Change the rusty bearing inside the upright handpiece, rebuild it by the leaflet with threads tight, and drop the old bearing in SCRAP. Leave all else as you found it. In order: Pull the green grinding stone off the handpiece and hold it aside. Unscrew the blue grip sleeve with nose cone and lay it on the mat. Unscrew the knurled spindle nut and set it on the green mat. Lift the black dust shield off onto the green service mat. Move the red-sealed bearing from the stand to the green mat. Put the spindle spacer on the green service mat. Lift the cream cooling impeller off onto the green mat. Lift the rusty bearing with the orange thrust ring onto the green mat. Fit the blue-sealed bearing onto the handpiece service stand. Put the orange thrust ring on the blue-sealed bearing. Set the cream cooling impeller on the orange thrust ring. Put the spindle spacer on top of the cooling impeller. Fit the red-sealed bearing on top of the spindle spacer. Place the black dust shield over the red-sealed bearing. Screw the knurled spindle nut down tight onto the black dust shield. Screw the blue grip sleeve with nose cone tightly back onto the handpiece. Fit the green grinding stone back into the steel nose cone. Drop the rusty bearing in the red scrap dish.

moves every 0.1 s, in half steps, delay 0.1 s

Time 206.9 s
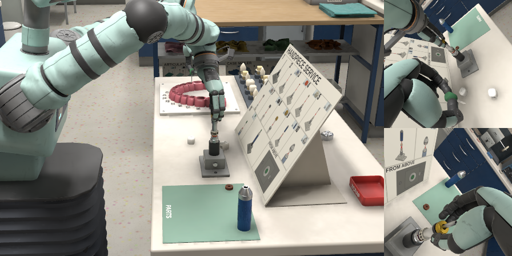C524 R513624552500600500541500409022t513522604i520556605m506557605e473555508 L500615604500600500460500592004t515473590i516452592m505462554e453594683

R498496499502390501500
R497498498502390501500
R498498496502388501500
R498498496502388501500
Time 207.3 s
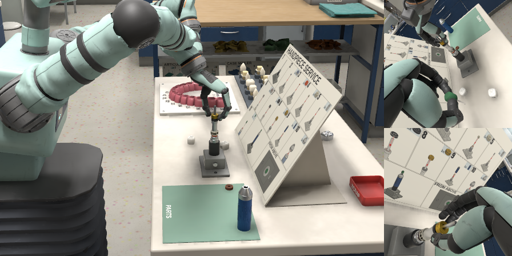C524 R513624552500600499596500472022t513522604i520556605m506557605e470556488 L500615604500600500460500592004t515473590i516452592m505462554e453594683

R498498496502390501500
R498498496502388501500
R500498497502402501500t500504501i500495500m500494500
R501496498503426502500
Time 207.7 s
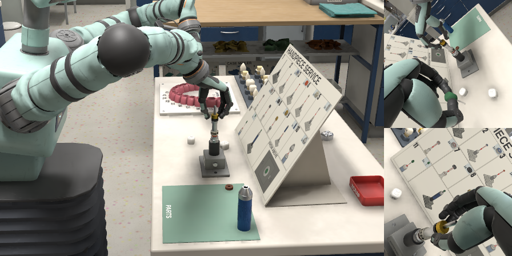C524 R513624552500600498584501554022t513522604i520556605m506557606e467565470 L500615604500600500460500592004t515473590i516452592m505462554e453594683

R503496500503452502500i500495500m500494500
Rt500506500i500495500m500499500
R498498499t499502499i500495500
R498498499500500500500t499504499i500499500m500498499
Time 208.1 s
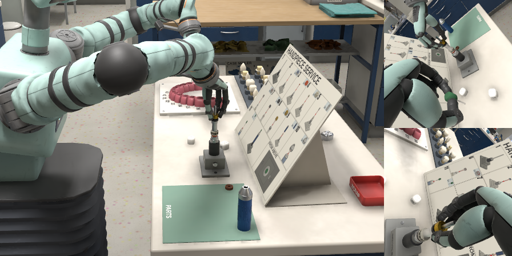C524 R513624552500600500565500576014t513525605i520551606m506552606e467568468 L500615604500600500460500592004t515473590i516452592m505462554e453593683

R498498499t500508498i499497499m499494498
Rt501512496i499496498m499493497
Rt501510497m500495498
R498498499t500511497i499496498m500495498
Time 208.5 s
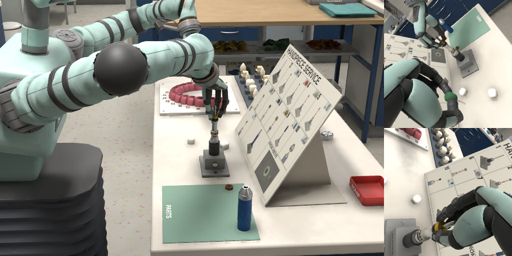C524 R513624552500600500565500576011t514527605i520550605m505550605e467568468 L500615604500600500460500592004t515473590i516452592m505462554e453593683

R498500499t500511497i499495498
hold
Rt500512496
R498498499
hold
R498498499500504500500t500513495i498494498m500494497
R498498499500524500500
R498498499500550500500t500514496
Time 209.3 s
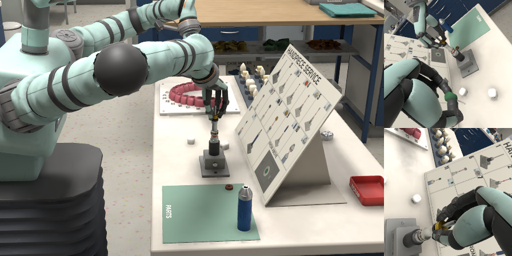C524 R513624552500600500568501573010t514527604i520550605m505550605e467567468 L500615604500600500460500592004t515473590i516452592m505462554e453594683

R498498499500578500500
R498498499500600500500
R498498499498612499500
R498498499498614499500
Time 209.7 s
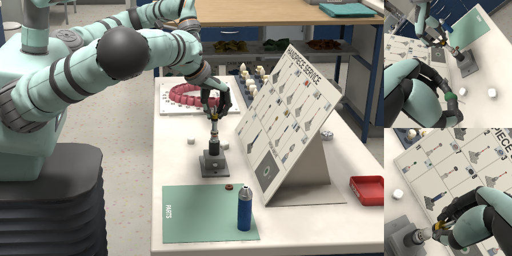C524 R513624552499600500598501519011t513527605i520550605m505550605e469559480 L500615604500600500460500592004t515473590i516452592m505462554e453593683

R498498499498614499500
R500498497500614500500
R500498497500614500500
R498498496498614499500
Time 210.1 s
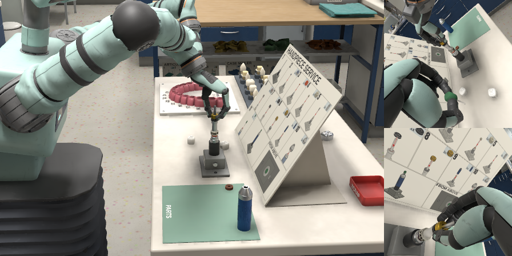C524 R513624552499600500578501437011t513527605i520550605m506550605e473555502 L500615604500600500460500592004t515473590i516452592m505462554e453593682

R498498496498612499500
R497498498500612500500
R497498498500612500500
R498498496500612500500
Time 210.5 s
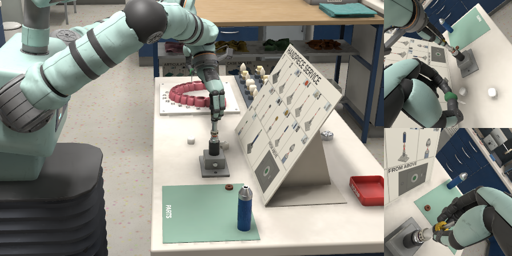C524 R513624552500600500502500400011t512527605i520550605m506551605e475559517 L500615604500600500460500592004t515473590i516452592m505462554e453593682

R497498498500612500500
R497498498500610500500
R497498498500610500500
R497498498500610500500e529552459
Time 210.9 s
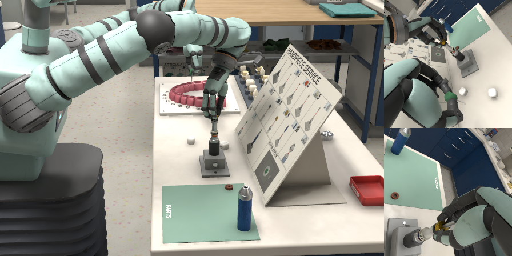C524 R513624552500600500425500434011t512528605i520550605m506551605e480568518 L500615604500600500460500592004t515473590i516452592m505462554e453593683

R497498498500612500500
R497500498500612500500t502511496m499494498
R497500498500612500500t503512496m499493498
R497498498500610500500t503513495i499492497
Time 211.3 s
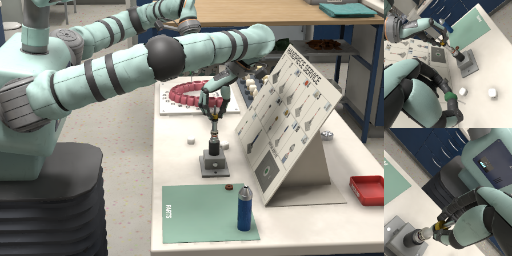C524 R513624552500600500401500512011t513528605i520551605m505551605e484579500 L500615604500600500460500592004t515473590i516452592m505462554e453593683

R498496499500590500500t502513496
R497496500500560500500t501510497i499494498m500495498
R497498500501510498500t500503499i499498499m500498499
R497498500501462498500t500499500i499501500m500501500
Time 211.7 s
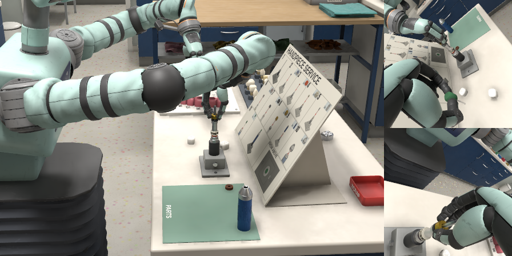C524 R513624551500600499423500563010t514528604i521550605m505551606e483584488 L500615603500600500460500592004t515473590i516452592m505462554e453593683

R497498500500422500500t500498500i500502500m500501500
R497498500500398500500t499498500i500502500m500502500
R497498500500390500500t499498500i500502500m500502500
R496496499498386499500t499496500i500504500m500504500
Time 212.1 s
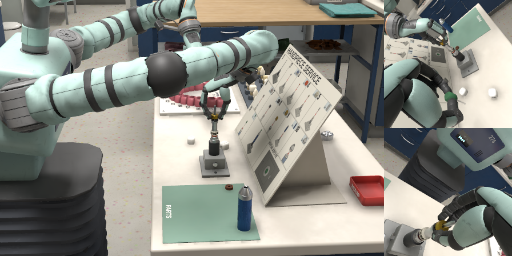C524 R514624552500600501400500507015t513525605i520553605m505553606e484576507 L500615604500600500460500592004t515473590i516452592m505462554e453593683

R496496499500386497500t500497500
R497496498498386499500
R496496495498386499500t500499500
R496498495498386499500
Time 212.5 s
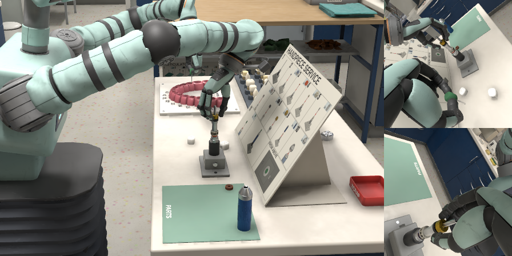C524 R514624552500600500430500429022t513522605i520557605m505557606e478565520 L500615604500600500460500592004t515473590i516452592m505462554e453593683

R498498496498386499500m501500499
R498496496500386500500
R497496498500388500500
R497496498501390498500e491480440
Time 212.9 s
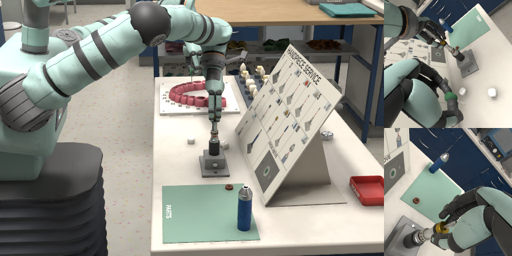C524 R514624552500600499510499400022t513522605i520557605m505557605e474557514 L500615604500600500460500592004t515473590i516452592m505462554e453593682

R498498499502388501500
R498498499502388501500
R497496498502388501500
R497496498502390501500
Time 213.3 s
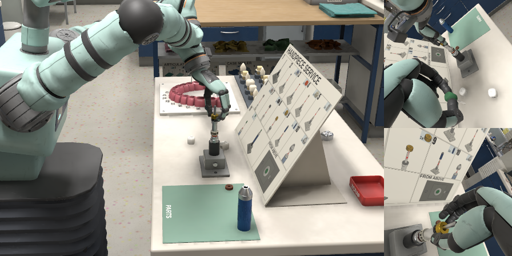C524 R514624552500600499582500443022t513522605i520557605m506557605e472555496 L500615604500600500460500592004t515473590i516452592m505462554e453593683

R497498498503390500500
R498498496503388500500
R498498496502388501500
R500498497502392501500t500503500i500497500m500498500
